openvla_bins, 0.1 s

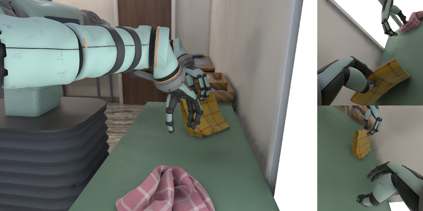R 53 47 557, -3 96 26, 80 -13 59, 46, tips 13 10 104, 18 69 105, 3 69 105. L 131 -25 760, 19 98 5, -55 7 83, 1, tips 12 -34 103, 17 -47 104, 4 -47 104. Base. Camera 297, -1 -96 -29

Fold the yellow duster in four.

128 128 128 128 128 128 145 128 128 128 128 128 128 128 128 128 124 130 134 126 129 126 0 128 128 128 128 128 128 128 128 128 128 128 128
